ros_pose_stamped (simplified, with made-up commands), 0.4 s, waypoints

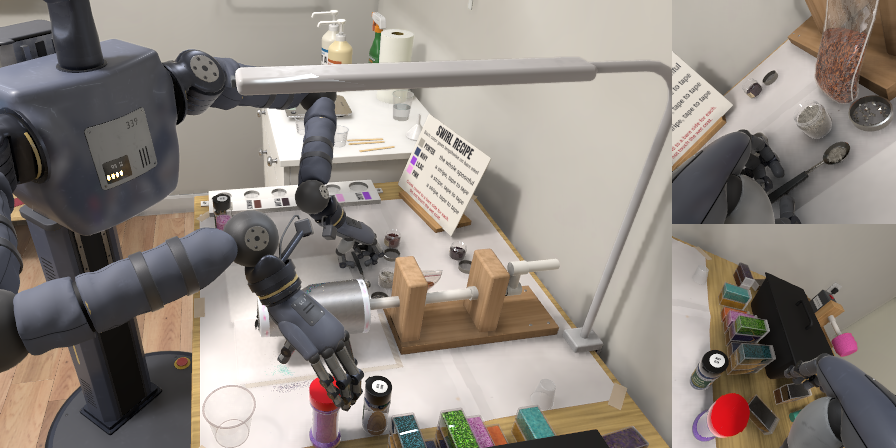R 615 -99 191, 1 -6 -100, 100 6 0, 96, tips 15 -12 123, 21 106 124, 4 106 125, -13 107 122, -28 104 102. L 414 356 -2, 3 2 -100, -71 -71 -3, 11, tips 17 -28 106, 18 -65 108, 6 -43 74, -10 -40 66, -22 -39 60. Base. Camera 921 -549 811, -45 70 -56, 83 56 3
right_pose: {position: {x: 0.6151, y: -0.0990, z: 0.1913}, orientation: {x: 0.686, y: 0.727, z: -0.020, w: 0.023}}
right_gripper: {position: 0.0960}
right_thumb: {thumb_x: 0.0149, thumb_y: -0.0120, thumb_z: 0.1231}
right_index: {index_x: 0.0211, index_y: 0.1056, index_z: 0.1242}
right_middle: {middle_x: 0.0039, middle_y: 0.1063, middle_z: 0.1253}
right_ring: {ring_x: -0.0125, ring_y: 0.1067, ring_z: 0.1216}
right_little: {little_x: -0.0281, little_y: 0.1044, little_z: 0.1022}
left_pose: {position: {x: 0.4144, y: 0.3558, z: -0.0019}, orientation: {x: -0.924, y: 0.382, z: -0.008, w: 0.015}}
left_gripper: {position: 0.0107}
left_thumb: {thumb_x: 0.0174, thumb_y: -0.0285, thumb_z: 0.1062}
left_index: {index_x: 0.0177, index_y: -0.0652, index_z: 0.1081}
left_middle: {middle_x: 0.0063, middle_y: -0.0433, middle_z: 0.0740}
left_ring: {ring_x: -0.0098, ring_y: -0.0402, ring_z: 0.0660}
left_little: {little_x: -0.0216, little_y: -0.0394, little_z: 0.0597}
base: {forward: 0.0000, left: 0.0000, turn_left: 0.000}

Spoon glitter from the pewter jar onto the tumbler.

right_pose: {position: {x: 0.6151, y: -0.0990, z: 0.1912}, orientation: {x: 0.686, y: 0.727, z: -0.020, w: 0.023}}
left_pose: {position: {x: 0.4141, y: 0.3551, z: -0.0024}, orientation: {x: -0.924, y: 0.382, z: -0.008, w: 0.015}}
left_gripper: {position: 0.0034}
left_thumb: {thumb_x: 0.0174, thumb_y: -0.0335, thumb_z: 0.1062}
left_index: {index_x: 0.0177, index_y: -0.0602, index_z: 0.1081}
left_ring: {ring_x: -0.0098, ring_y: -0.0402, ring_z: 0.0667}
left_little: {little_x: -0.0205, little_y: -0.0393, little_z: 0.0598}
